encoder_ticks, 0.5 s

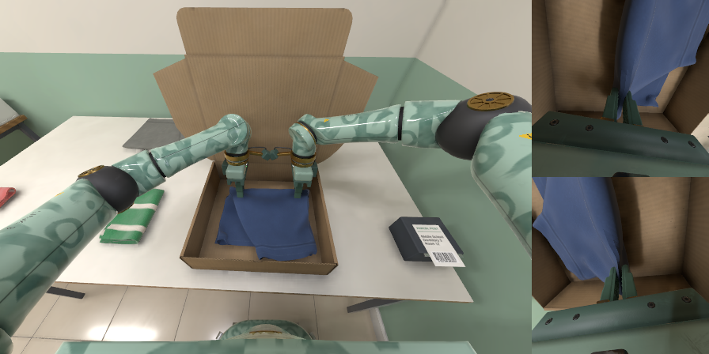R joints 102 17 -119 79 -94 83 -58, 498 -104 94, -20 0 -98, 98 -4 -20, 7. L joints 75 16 -73 74 119 -125 7, 502 83 94, -22 1 -98, -98 5 22, 10. Torso joints 313. Base. Head 0 49. Camera 154 0 566, 66 0 -75, 0 -100 0
3209,2246,699,2944,979,2997,1393,7,2896,2225,1213,2887,3404,625,2123,10,313,0,0,2048,2048,2603

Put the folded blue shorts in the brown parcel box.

3173,2222,695,2877,963,2963,1378,4,2868,2199,1237,2821,3301,675,2042,5,313,0,0,2048,2048,2603
